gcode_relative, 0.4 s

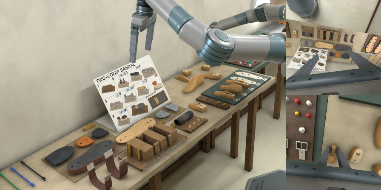R 637 -589 1, 0 0 -100, 28 96 0, 32. L 623 500 490, 20 0 -98, 0 100 0, 128. Base. Camera -21 1701 1001, 42 -78 -46, -89 -44 -8

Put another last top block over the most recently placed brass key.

T1 G91 G1 X0.2 Y0.3 Z-0.3 A0.0 B0.0 C0.0 S24.7
